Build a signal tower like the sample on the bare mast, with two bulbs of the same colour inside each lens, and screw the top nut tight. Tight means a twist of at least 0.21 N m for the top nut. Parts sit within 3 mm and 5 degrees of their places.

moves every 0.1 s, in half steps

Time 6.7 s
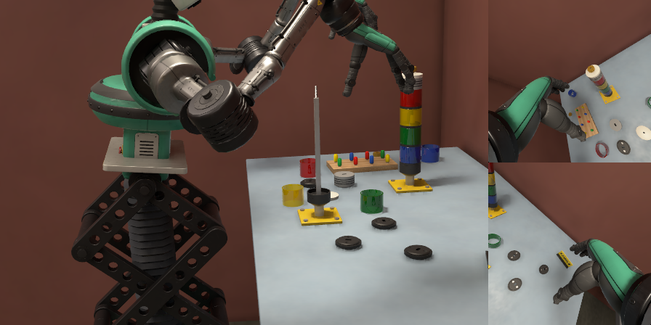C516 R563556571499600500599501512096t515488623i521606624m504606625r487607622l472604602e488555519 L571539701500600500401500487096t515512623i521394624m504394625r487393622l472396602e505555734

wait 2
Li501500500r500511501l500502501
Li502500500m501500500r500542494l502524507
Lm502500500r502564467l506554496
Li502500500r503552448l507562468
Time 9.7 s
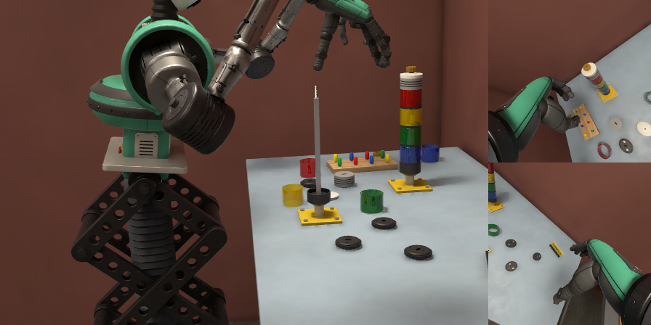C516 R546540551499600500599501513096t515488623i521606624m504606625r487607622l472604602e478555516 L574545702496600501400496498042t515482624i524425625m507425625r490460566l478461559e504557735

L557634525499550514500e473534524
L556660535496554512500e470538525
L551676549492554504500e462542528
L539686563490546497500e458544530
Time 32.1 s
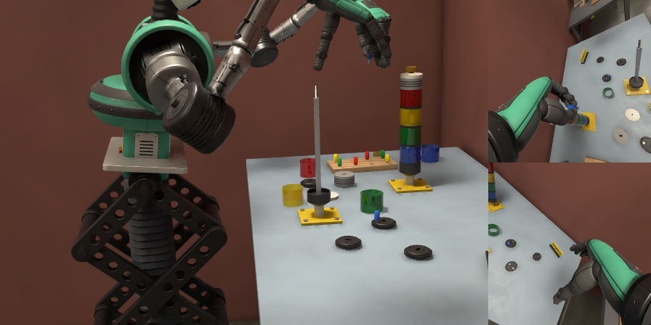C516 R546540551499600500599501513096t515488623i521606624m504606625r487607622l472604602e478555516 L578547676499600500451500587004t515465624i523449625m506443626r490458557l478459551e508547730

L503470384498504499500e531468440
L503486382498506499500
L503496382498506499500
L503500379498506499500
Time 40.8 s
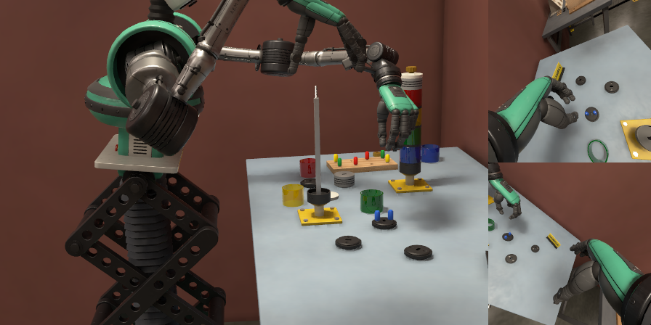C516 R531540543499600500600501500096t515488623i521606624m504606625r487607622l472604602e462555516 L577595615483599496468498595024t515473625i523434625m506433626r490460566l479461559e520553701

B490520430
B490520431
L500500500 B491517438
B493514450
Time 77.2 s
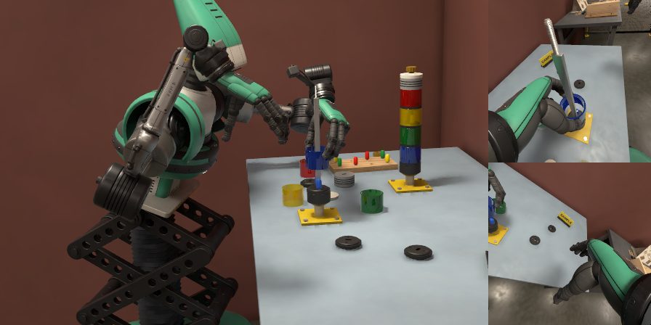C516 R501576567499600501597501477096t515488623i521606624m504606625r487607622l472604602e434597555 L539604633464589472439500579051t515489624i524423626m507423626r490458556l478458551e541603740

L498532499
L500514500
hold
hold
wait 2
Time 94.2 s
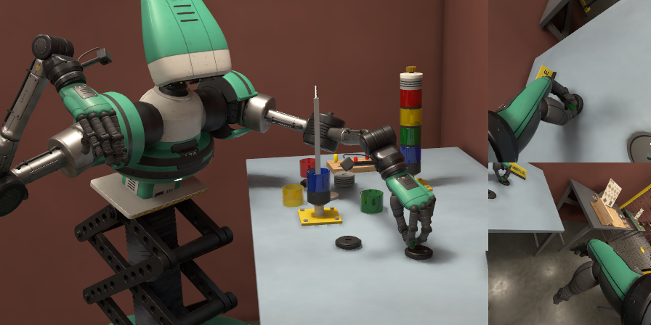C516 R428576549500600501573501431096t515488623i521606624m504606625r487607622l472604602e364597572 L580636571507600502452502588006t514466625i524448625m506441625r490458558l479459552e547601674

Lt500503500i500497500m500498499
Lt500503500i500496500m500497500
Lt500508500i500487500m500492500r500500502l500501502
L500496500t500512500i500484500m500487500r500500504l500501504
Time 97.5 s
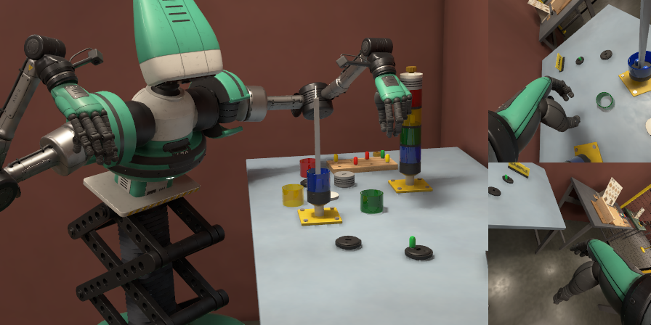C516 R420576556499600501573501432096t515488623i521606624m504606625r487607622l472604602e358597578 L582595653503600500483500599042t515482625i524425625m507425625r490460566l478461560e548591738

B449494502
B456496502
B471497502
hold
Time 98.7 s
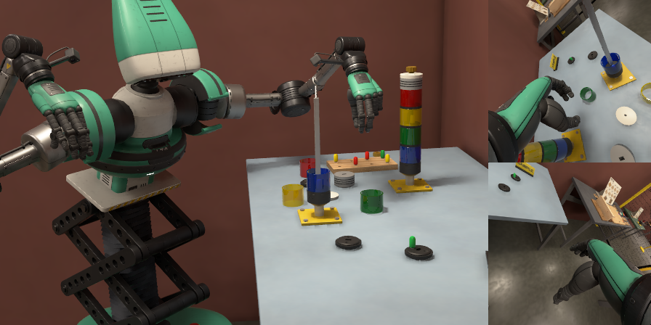C516 R408576565500600501573501432096t515488623i521606624m504606625r487607622l472604602e344597588 L570595666503600500482500598042t515482625i524425625m507425625r490460566l478461560e532591751

L500500580500506500500
L500504605499508502500
L502508618500508503500
L506510620500506503500
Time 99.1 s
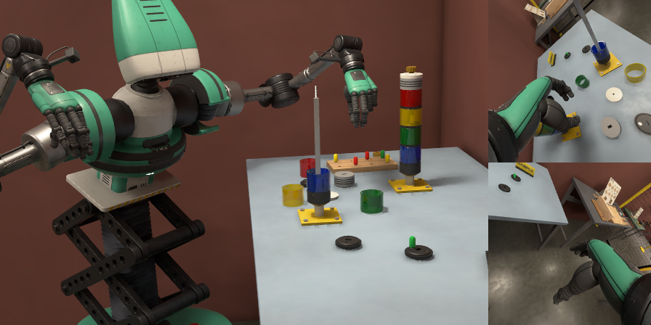C516 R408576566500600501573501432096t515488623i521606624m504606625r487607622l472604602e344597588 L570596686503600500487501599042t515482625i524425625m507425625r490460566l478461560e525587767

L512516618502508501500
L521522617502508501500
L533530612500508503500
L543538606500508503500
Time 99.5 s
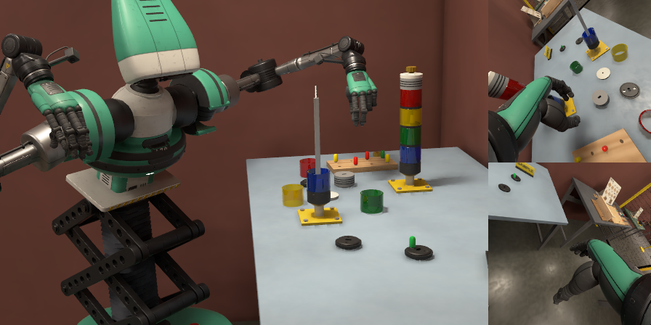C516 R407576566500600501573501432096t515488623i521606624m504606625r487607622l472604602e344597588 L575601709502600499493501600042t515482625i524425625m507425625r490460566l478461560e512576781

L550546600500508503500
L555552594502508501500
L561554590502506501500
L563554587502508501500
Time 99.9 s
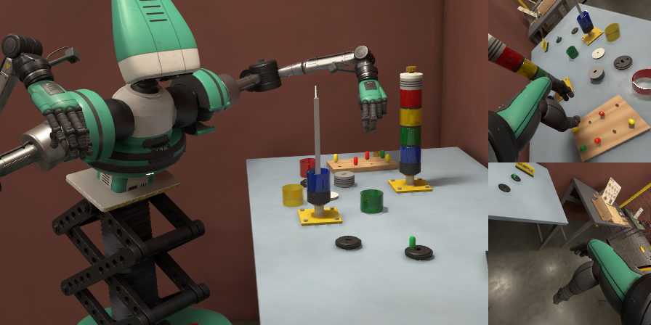C516 R408576566500600501573501432096t515488623i521606624m504606625r487607622l472604602e344597588 L587611729500600499498501600042t515482625i524425625m507425625r490460566l478461560e512576781

L563554587502508501500
L560556582503508500500
L548558567503506500500
L535556549
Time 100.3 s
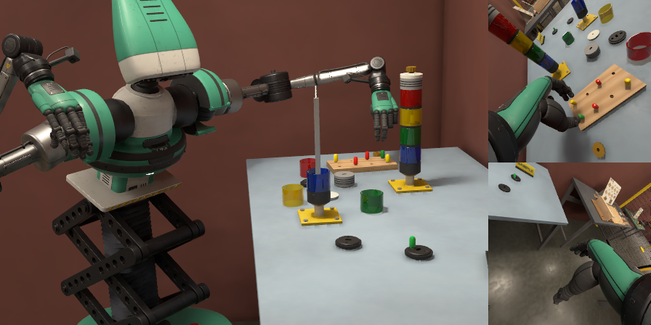C516 R408576566500600501573501432096t515488623i521606624m504606625r487607622l472604602e344597588 L598623744500600499503501600042t515482625i524425625m507425625r490460566l478461560e520585773

L520546526
L508532509
L502516501
L500504500
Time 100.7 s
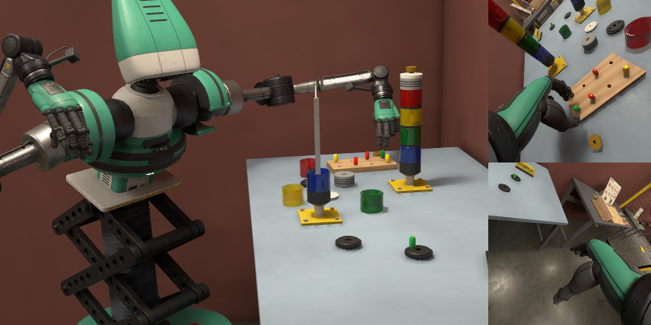C516 R408576566500600501573501432096t515488623i521606624m504606625r487607622l472604602e344597588 L600629746500600500503500600042t515482625i524425625m507425625r490460566l478461560e522588770

hold
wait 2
L503508500t500494500i500504500m500505500
L505516497499502502500
L505522497i500504500m500505500
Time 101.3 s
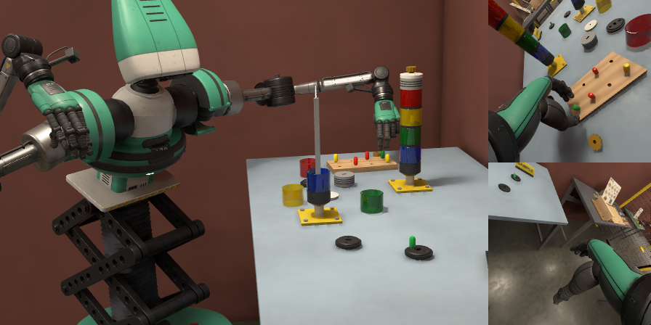C516 R408576566500600501573501432096t515488623i521606624m504606625r487607622l472604602e344597588 L600630746500600500503500600035t515478625i524428625m507428625r490460566l478461560e523589769

L503524497t500495499i500504500m500505500
L499520502t500495499i500504500m500505500
L499514502t500496500i500504500m500505500
L500508500t500497500i500504500m500505500
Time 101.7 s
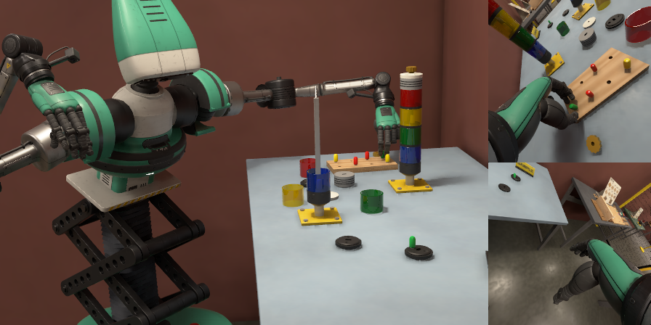C516 R408576566500600501573501432096t515488623i521606624m504606625r487607622l472604602e344597588 L601634746500600500504500600024t515472624i524432625m507434625r490460566l478461560e523590769

Lt500497500i500504500m500505500
L500500500t500496500i500504500m500505500
Li500504500m500505500
Lt500497500i500504500m500505500
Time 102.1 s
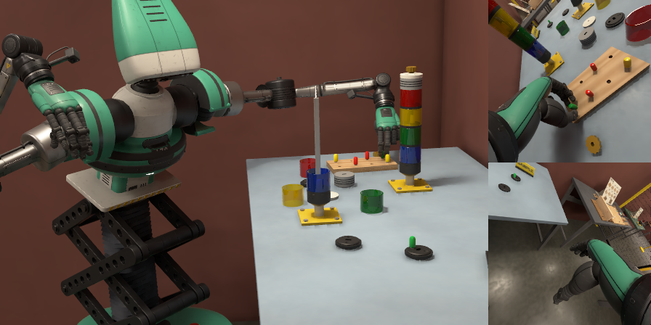C516 R408576566500600501573501432096t515488623i521606624m504606625r487607622l472604602e344597588 L601635746500600500504500600015t515469624i524437625m507440625r490460566l478461560e523590768

Lt500496500i500504500m500505500
Li500504500m500505500
Lt500496500i500504500m500505500
Lt499501500i500504500m499500500
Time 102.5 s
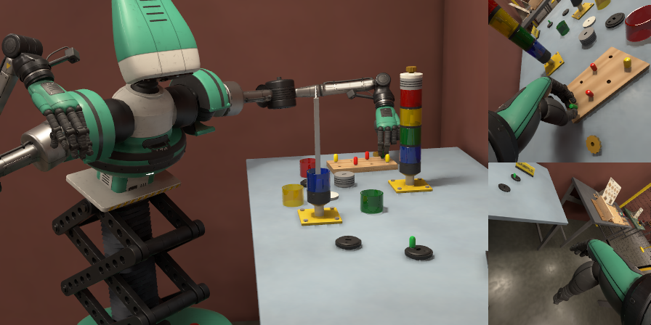C516 R408576566500600501573501432096t515488623i521606624m504606625r487607622l472604602e344597588 L601635746500600500504500600008t516466625i524442625m507445626r490460566l478461560e523590768

Li500505500
Li500505500m500499499
hold
L500498500t501493499i499501499m500503499l501500499
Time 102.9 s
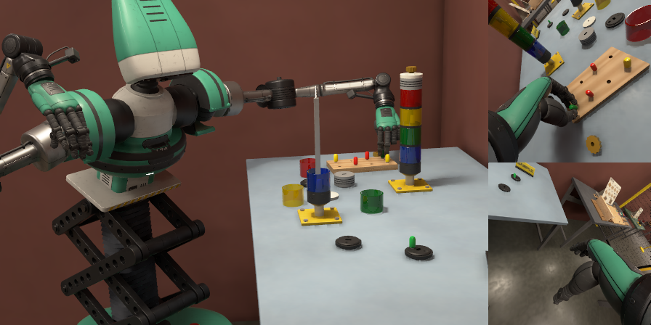C516 R408576566500600501573501432096t515488623i521606624m504606625r487607622l472604602e344597588 L601635746500600500504500600008t515468625i524446626m506444625r490460566l478461560e523590768

L500490500r500500497l501499498
L500474497l501500497
L493446484i499502499m500503499r500500497
L485426465t500494498i499504499m500504498r500500497l500500498
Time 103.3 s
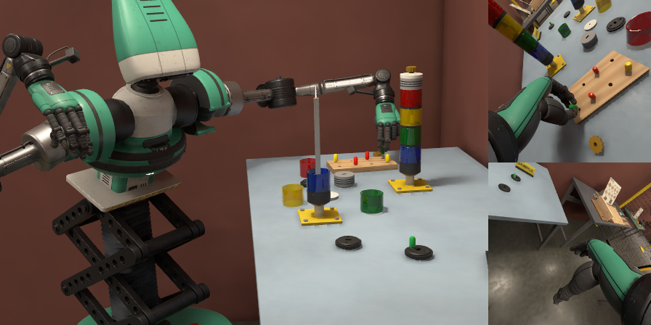C516 R408576566500600501573501432096t515488623i521606624m504606625r487607622l472604602e344597588 L600630744500600499504501600006t515465625i524444625m506444626r490460563l479461557e523589769

L473436435501502498500l500499498
L462462410500504500500r500499497
L457482398t500493498l500499498
L456486395499504502500r500499498l500499498
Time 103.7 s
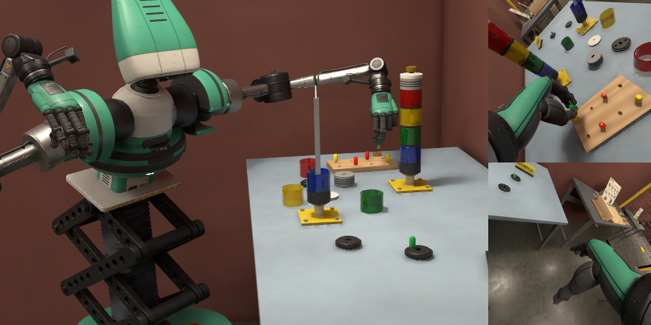C516 R408576566500600501573501432096t515488623i521606624m504606625r487607622l472604602e344597588 L594620729500600501506499600005t515466624i523445625m506445625r490459560l479460555e520585773

L456484395t501491497m500505498r500499498l500499498
L457482394497504500500i500504498r500499498l500499498
L458484396497504500500r500499498l500499498
L458484396t500493498r500499498e518510481
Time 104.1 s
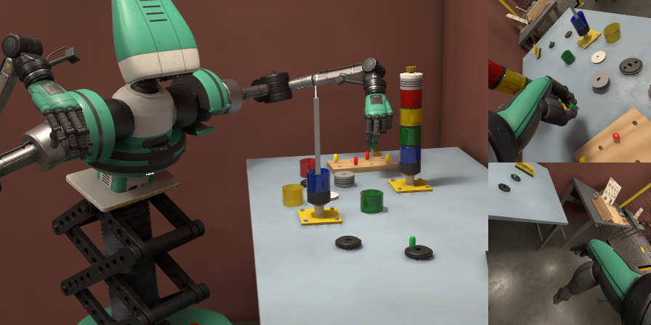C516 R408576566500600501573501432096t515488623i521606624m504606625r487607622l472604602e344597588 L585617707500600500508500600005t515465624i524445625m507445625r490458558l478459552e521586772

L458482396500504500500t500495498i499502499m499504498r500500499
L458480396t500494499l501501501
L456484395499504502500r500500501
L458484396497504500500
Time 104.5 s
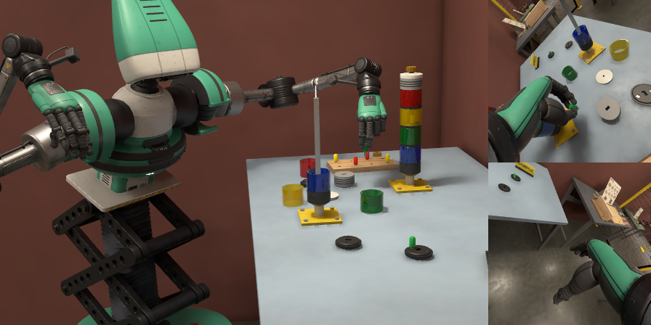C516 R408576566500600501573501432096t515488623i521606624m504606625r487607622l472604602e344597588 L576614686500600501511499599005t515465624i524445625m506445625r490458557l479459552e525589765

L457484398
L458484402498502499500
L465486415500504500500
L472488433
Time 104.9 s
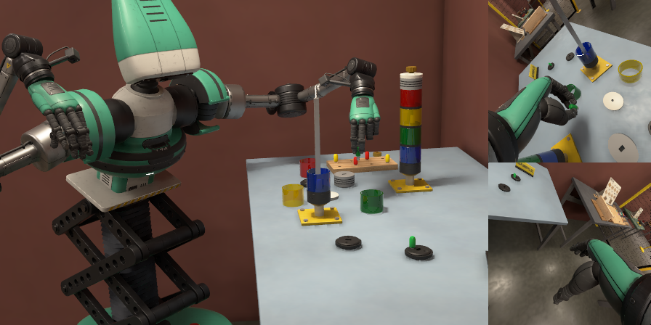C516 R408576566500600501573501432096t515488623i521606624m504606625r487607622l472604602e344597588 L568611667500600500513500599005t515465625i524445625m506445625r490458558l479459553e531594754

L479492452
L485494467e507496482
L494496482e502494494
Le501498498
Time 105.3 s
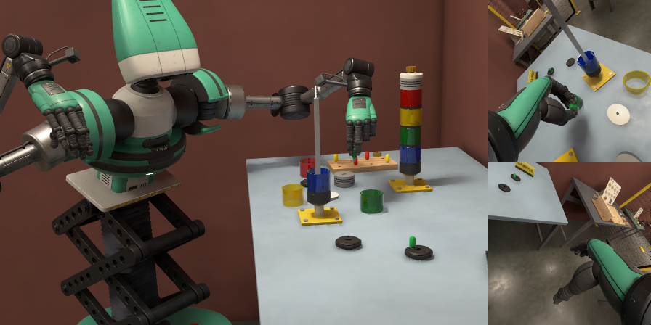C516 R408576566500600501573501432096t515488623i521606624m504606625r487607622l472604602e344597588 L565609659500600501514499599005t515465625i524445625m506445625r490458558l479459553e533594749

L500500500
hold
hold
hold
hold
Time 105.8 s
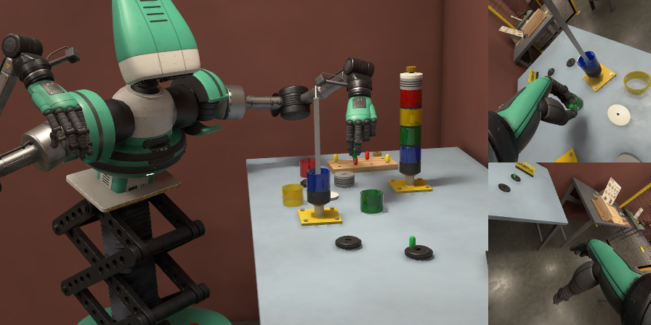C516 R408576566500600501573501432096t515488623i521606624m504606625r487607622l472604602e344597588 L565609659500600500514500599005t515465625i524445625m506445625r490458558l479459553e533594749

L499498502
hold
hold
Lt499494498r500500501
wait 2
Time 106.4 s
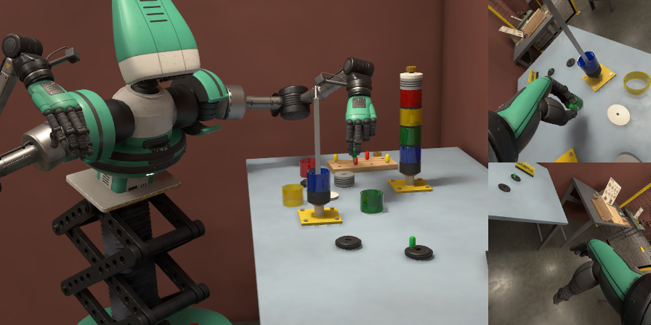C516 R408576566500600501573501432096t515488623i521606624m504606625r487607622l472604602e344597588 L565609659500600500514500599005t515465624i524445625m506445625r490458559l479459553e533594749

B501500500
B506498500
B513496500
B520495500
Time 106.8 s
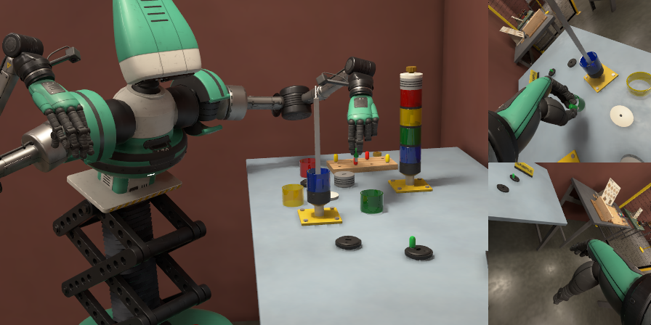C516 R409576563500600501573501432096t515488623i521606624m504606625r487607622l472604602e345597586 L566609657500600500514500599005t515465624i524445625m506445625r490458559l479459553e534594747

B526494500
B531492500
B535491501
B538490501
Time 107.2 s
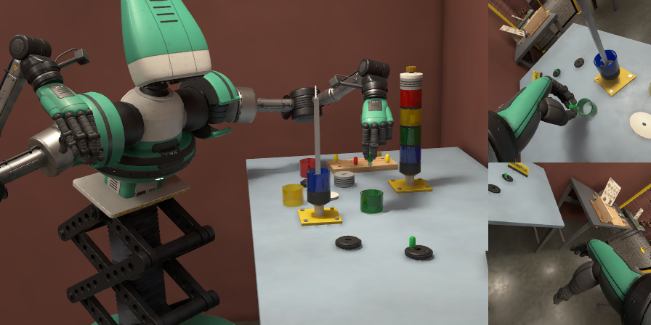C516 R417576552500600501573501432096t515488623i521606624m504606625r487607622l472604602e352597576 L574609646500600500513500599005t515465624i524445625m506445625r490458559l479459553e541594737

B539490500
B538490500
B536491500
B533491501
